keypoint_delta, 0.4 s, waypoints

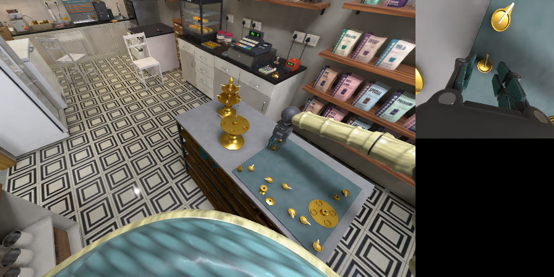R 410 727 607, 0 100 0, 72 0 -69, 46. Base. Camera 1647, 0 74 67, 100 0 0

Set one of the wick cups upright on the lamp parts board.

R500524501496500496503500504 B500500500
